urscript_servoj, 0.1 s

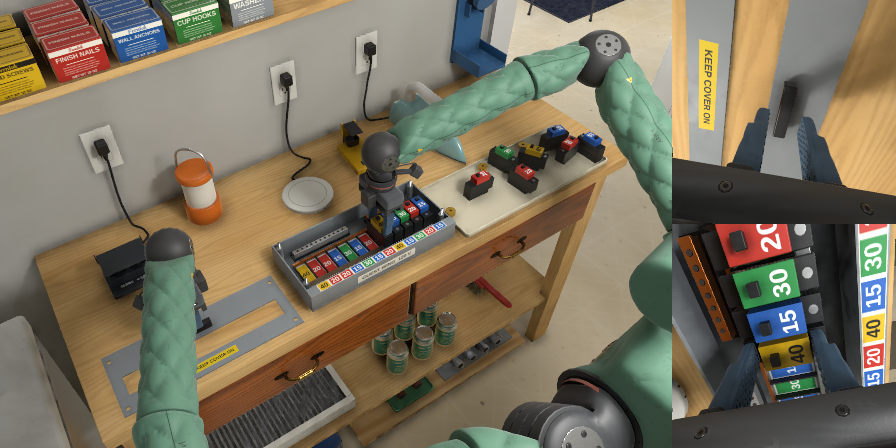R joints 118 16 -110 101 -65 74 -11, 697 113 65, 0 0 -100, -100 4 0, 49. L joints 126 73 -122 100 -80 91 -68, 714 587 54, 0 0 -100, 100 -4 0, 28. Torso joints 511. Base. Camera -67 719 1066, 59 -37 -72, -56 -83 -3
servoj([2.0555, 0.2790, -1.9182, 1.7634, -1.1427, 1.2992, -0.1909]) # right
rq_move(141) # right
servoj([2.2067, 1.2767, -2.1373, 1.7415, -1.3967, 1.5810, -1.1911]) # left
rq_move(190) # left
set_torso([0.511])
set_base([0.000, 0.000, 0.0000])

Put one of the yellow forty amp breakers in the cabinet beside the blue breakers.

servoj([2.0782, 0.2864, -1.9074, 1.7595, -1.1183, 1.3202, -0.2196]) # right
rq_move(125) # right
servoj([2.2046, 1.2781, -2.1385, 1.7437, -1.3987, 1.5777, -1.1904]) # left
set_torso([0.513])
set_base([0.000, 0.000, -0.0001])
